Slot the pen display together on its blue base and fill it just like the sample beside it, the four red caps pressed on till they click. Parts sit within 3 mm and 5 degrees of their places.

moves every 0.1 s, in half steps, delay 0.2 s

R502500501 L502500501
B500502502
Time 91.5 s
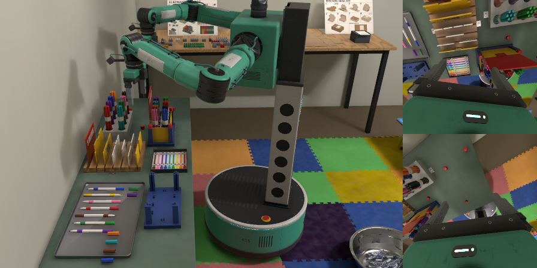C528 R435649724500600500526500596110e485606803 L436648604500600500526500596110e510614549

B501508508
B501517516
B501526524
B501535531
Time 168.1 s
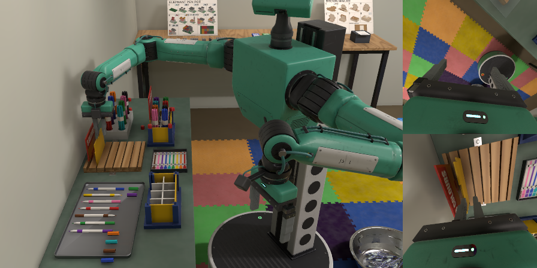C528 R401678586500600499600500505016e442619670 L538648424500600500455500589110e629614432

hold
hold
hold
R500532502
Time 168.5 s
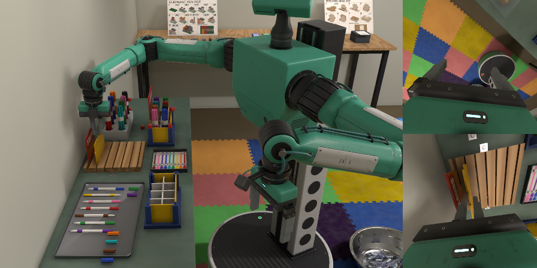C528 R399679588500600500600500505016e442620672 L538648424500600500455500589110e629614432

R500560502
R502558501
R500532502e499502494
R502512501500500500500e496490493
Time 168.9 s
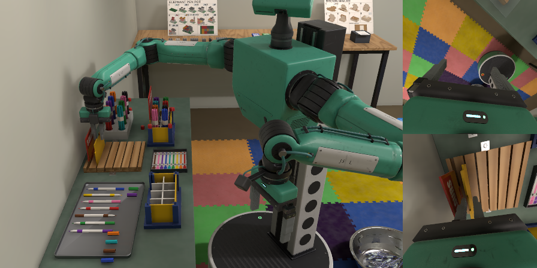C528 R399687589500600500600500505016e442622671 L538648424500600500455500589110e629614432

Re496490493
hold
R498498500500500500484
hold
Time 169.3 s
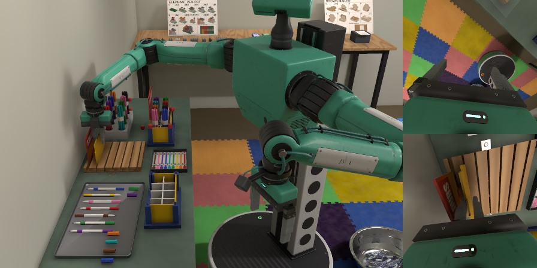C528 R399689588500600500600500505016e442623671 L538648424500600500455500589110e629615432

R500502502
hold
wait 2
R502478501
R505454497
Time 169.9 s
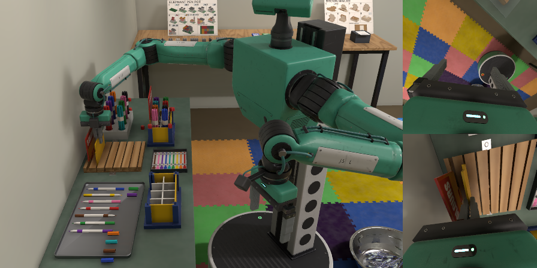C528 R399689588500600500600500505003e442622670 L538648424500600500455500589110e629614432

R516446482
R531456464
R548466441
R558476425
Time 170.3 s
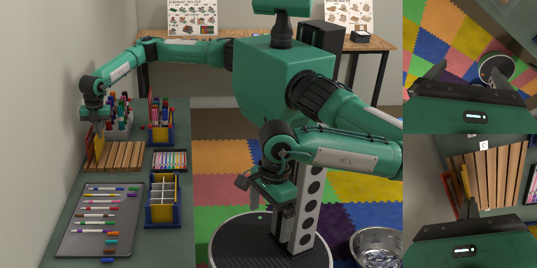C528 R400682587500600500600500505003e442620670 L538648424500600500455500589110e629614432

R566482414
R568484412
R569482412
R570482414
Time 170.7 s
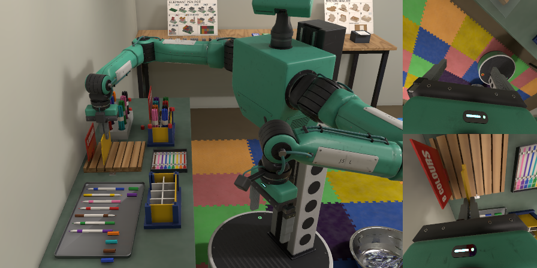C528 R411676572500600501600500505003e439618661 L538648424500600500455500589110e629614432

R569482412e492480422
R568482414
R570480414
R570482414
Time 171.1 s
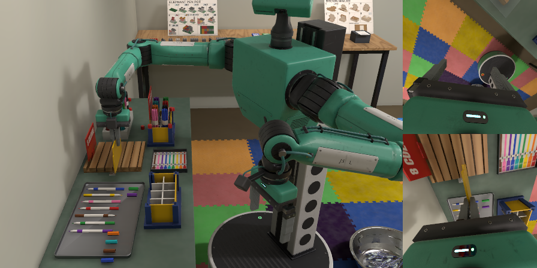C528 R425672553500600501600500505003e436616646 L538648424500600500455500589110e629614432

R568482412498500500500
R568482412
R568484414
R567486418
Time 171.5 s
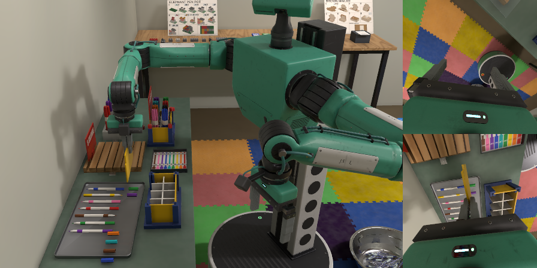C528 R440668534500600501600500505003e437614627 L538648424500600500455500589110e629614432

R559490428
R548494441
R533500459
R523506474
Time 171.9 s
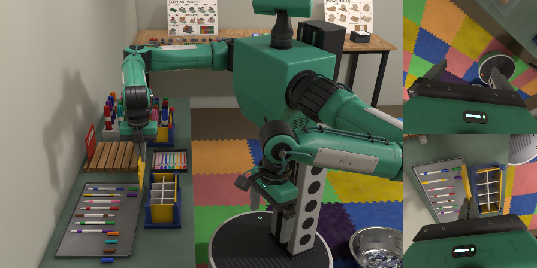C528 R453665516500600501600500505003e440613609 L538648424500600500455500589110e629614432

R512506489
hold
hold
hold
